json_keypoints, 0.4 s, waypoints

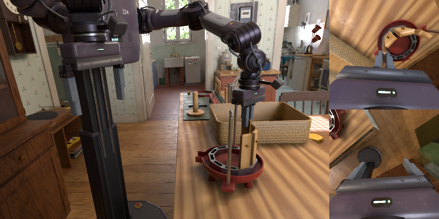R 392 -351 337, 0 0 -100, 0 -100 0, 110. L 615 59 172, 0 0 -100, -42 -91 0, 9. Base. Camera 744 -627 447, -53 79 -31, 84 54 -6
{"right": {"points": [392.3, -351.2, 456.9, 392.1, -286.3, 336.8, 392.0, -416.3, 336.9]}, "left": {"points": [615.2, 59.0, 292.0, 609.0, 45.5, 172.1, 621.0, 71.6, 172.0]}, "base": [0.0, 0.0, 0.000]}

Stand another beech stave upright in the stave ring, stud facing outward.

{"right": {"points": [392.6, -351.1, 456.8, 392.3, -286.2, 336.7, 392.3, -416.2, 336.9]}, "left": {"points": [614.4, 58.7, 283.1, 610.3, 49.0, 163.1, 618.6, 67.1, 163.0]}, "base": [0.0, -0.1, 0.000]}
